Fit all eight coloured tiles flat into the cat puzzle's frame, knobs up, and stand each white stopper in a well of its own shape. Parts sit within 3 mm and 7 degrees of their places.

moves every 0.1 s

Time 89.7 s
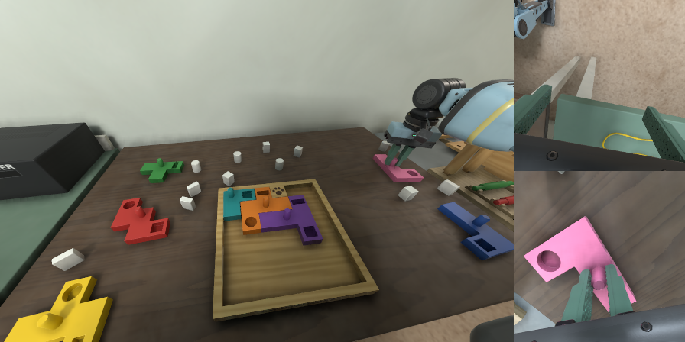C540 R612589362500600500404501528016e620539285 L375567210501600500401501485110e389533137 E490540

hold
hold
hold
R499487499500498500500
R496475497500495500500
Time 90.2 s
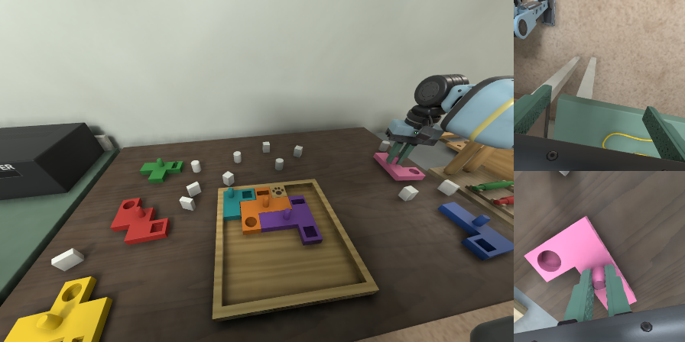C540 R611585361500600500403500526015e620538285 L375567210501600500401501485110e389533137 E490540

R488471493500486500500
R480472489500476500500e503488496
R476478487500469500500e505490495
R473485486500466500500e503494496
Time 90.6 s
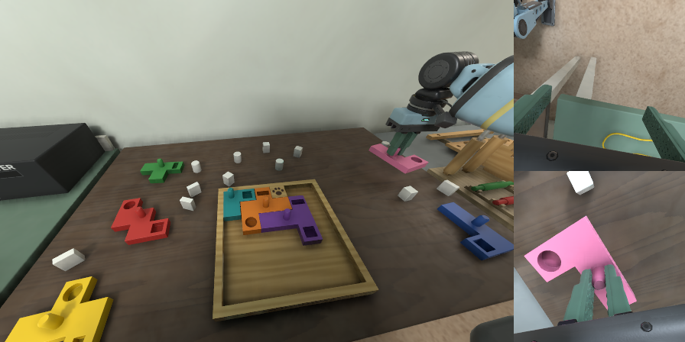C540 R602574357501600500401501488015e621533284 L375567210501600500401501484110e389533137 E490540

R472491485499464500500e502497497
R471494485500464500500e503499497
R471496485500464500500e502499497
R472497485500465500500
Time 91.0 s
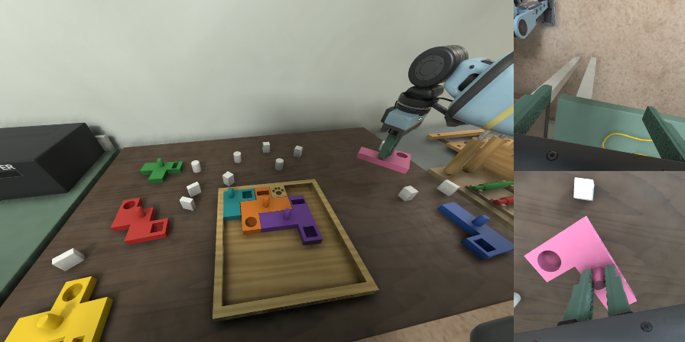C540 R589572350501600500422501437015e622533282 L375567210501600500401501484110e389533137 E490540

R472498485500465500500
R472500485500465500500
R472500485499465500500
R472500485499464500500e495498503
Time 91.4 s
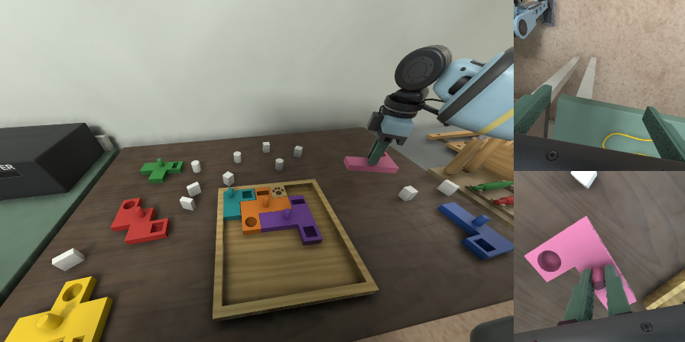C540 R577572344501600500466500406015e621533283 L375567210501600500401501485110e389533137 E490540

R472500485500464500500e496498504
R472500485500465500500e495499504
R472500485500465500500e493498506
R472500486500465500500e492499507
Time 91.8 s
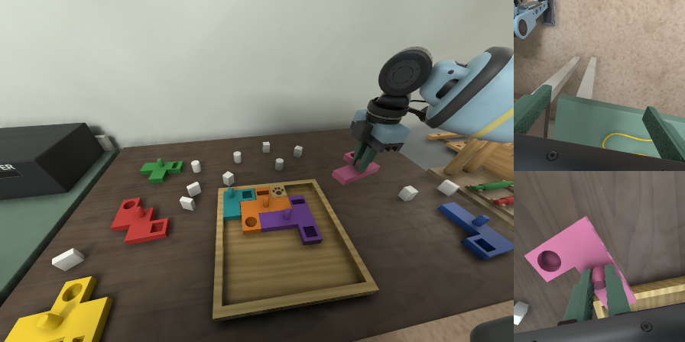C540 R566572338501600500513500401015e619532285 L375567210501600500401501485110e389533137 E490540

R472500486500465500500e491500508
R472501485500464500500e491499508
R472501485500464500500e490499508
R472502485500465500500e488500509
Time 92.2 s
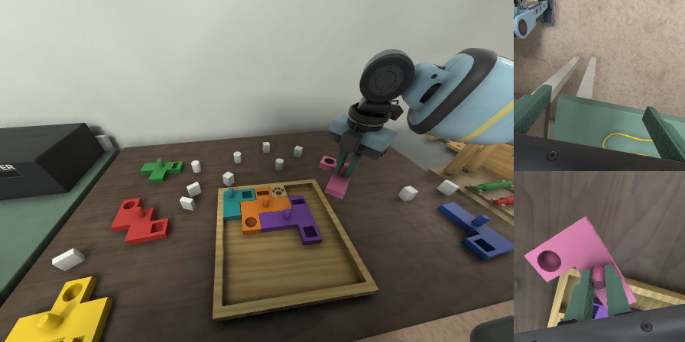C540 R553572332501600501563500422015e615532288 L375567210501600500401501484110e389533137 E490540

R472504485499465500500e488501509
R473505486500465500500e486501510
R475507487500468500500e487502509
R479510489500473500500
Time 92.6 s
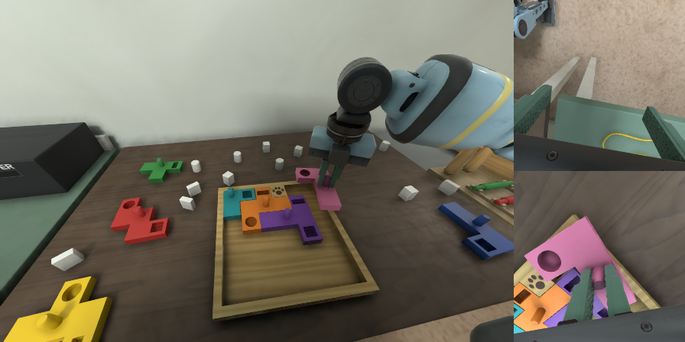C540 R540575325501600501595500469015e609532293 L375567210501600500401501485110e389533137 E490540

R485513492500482500500
R491514495500490500500
R496509498500495501500
hold
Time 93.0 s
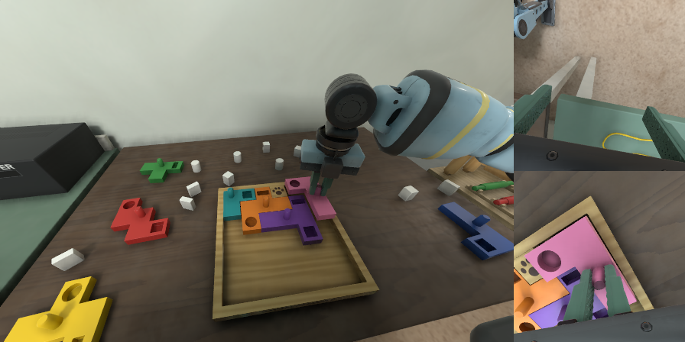C540 R536580323500600501599500483015e607535294 L375567210501600500401501485110e389533137 E490540

hold
hold
R500501501
R500503502
R500505501
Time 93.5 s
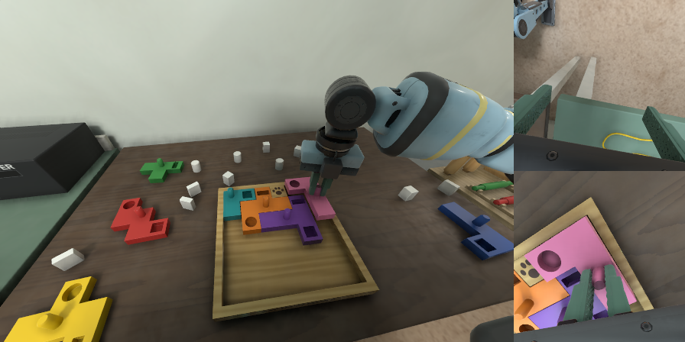C540 R536580323500600501599500483015e607535294 L375567210501600500401501484110e389533137 E490540

R500506500
R500508500
R500509500
R500509500
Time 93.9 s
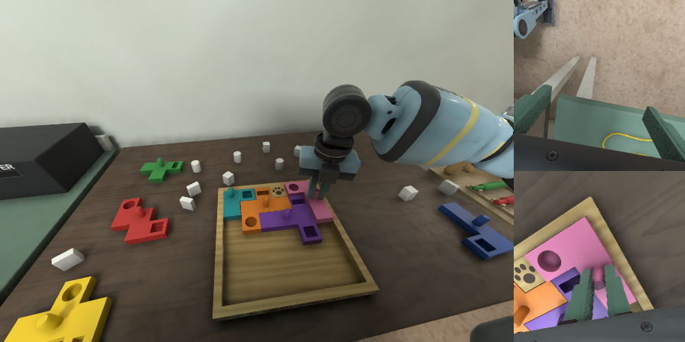C540 R536584323500600501599500483015e607537294 L375567210501600500401501484110e389533137 E490540

R500508500
hold
hold
hold
R500500500500500500518
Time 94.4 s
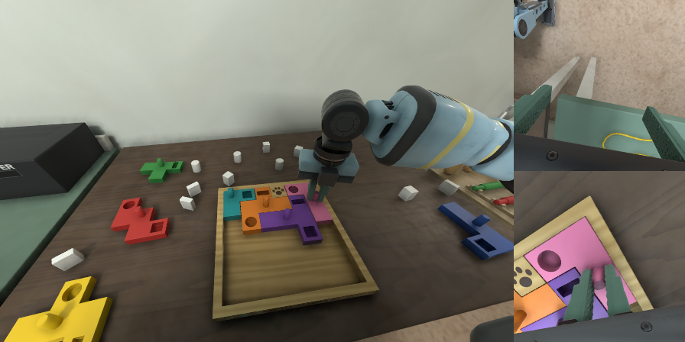C540 R536586323500600501599500483015e607538294 L375567210501600500401501484110e389533137 E490540

hold
hold
hold
R500494500
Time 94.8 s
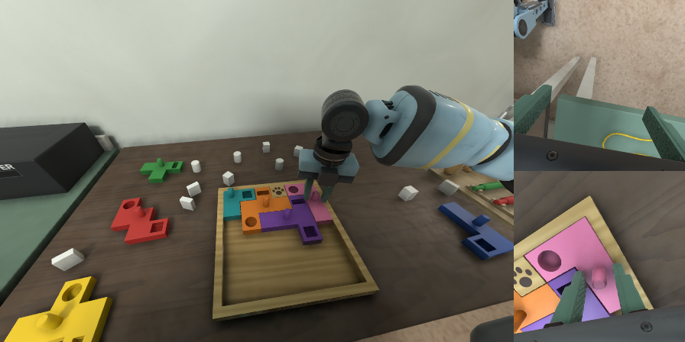C540 R537585323500600500599500483033e607538294 L375567210501600500401501484110e389533137 E490540

R500483500
R502475501500501500500e499485499
R507473502500503500500
R516477505500506500500
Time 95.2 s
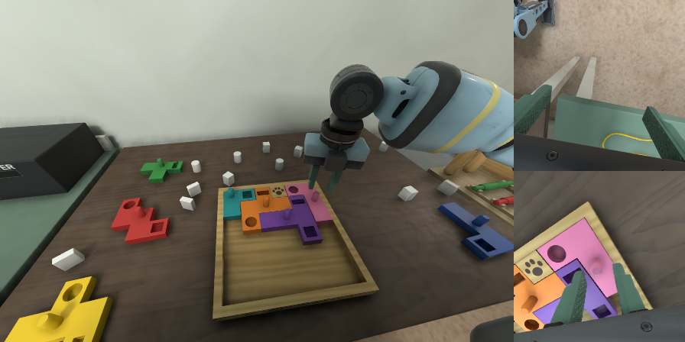C540 R539575324500600501598500480033e608533294 L375567210501600500401501484110e389533137 E490540

R528485510500509500500
R535493513500512500500
R537500513499513500500
R531506510499511500500
